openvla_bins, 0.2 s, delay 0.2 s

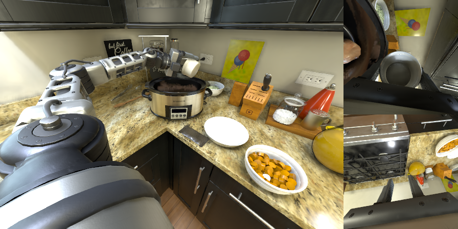R 485 208 -22, 42 24 88, -81 -35 48, 40. L 96 -228 604, 92 6 38, 31 -70 -64, 86. Base. Head 52 36. Camera 439, 0 -81 -59

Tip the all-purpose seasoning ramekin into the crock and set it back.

128 128 128 128 128 128 92 145 142 114 177 136 162 167 128 128 128 128 128
